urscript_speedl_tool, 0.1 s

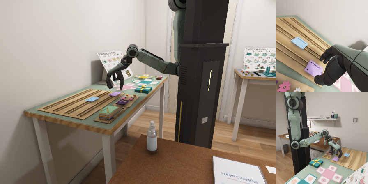R -153 277 1022, 1 100 -1, -93 1 37, 59, tips 20 17 149, 31 95 150, 8 95 150, -13 48 80. Base. Camera 342, 0 30 95, 100 1 0

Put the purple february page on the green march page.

speedl(in_tool([-0.013, 0.009, 0.074, 0.00, 0.00, 0.00]), a=5)
rq_move(124)
set_thumb([0.000, 0.000, 0.000])
set_index([0.000, 0.000, 0.000])
set_middle([0.000, 0.000, 0.000])
set_ring([0.000, 0.000, 0.000])
set_base([0.000, 0.000, 0.00])
